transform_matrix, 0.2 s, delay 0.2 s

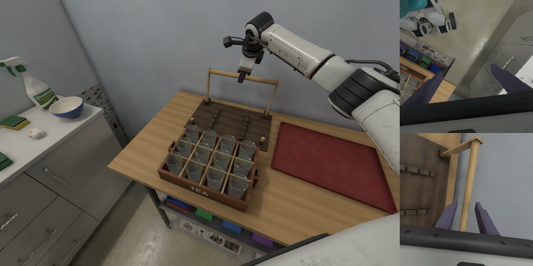R 735 -403 202, 54 -25 -80, 63 -52 58, 46. L 338 330 322, 0 0 -100, 0 100 0, 128. Base. Head -17 46. Camera 147 -24 522, 67 -21 -72, -30 -96 0
right matrix: 0.563 0.628 0.538 0.735 0.818 -0.518 -0.252 -0.403 0.120 0.581 -0.805 0.202; gripper: 0.046
left matrix: -1.000 -0.001 0.001 0.338 -0.001 1.000 -0.001 0.330 -0.001 -0.001 -1.000 0.322; gripper: 0.128
base: 0.000 0.000 0.000
head: -0.300 0.798

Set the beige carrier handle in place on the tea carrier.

right matrix: 0.562 0.626 0.540 0.749 0.818 -0.517 -0.252 -0.409 0.121 0.583 -0.803 0.180
left matrix: -1.000 -0.001 0.001 0.337 -0.001 1.000 -0.001 0.330 -0.001 -0.001 -1.000 0.322
head: -0.297 0.798
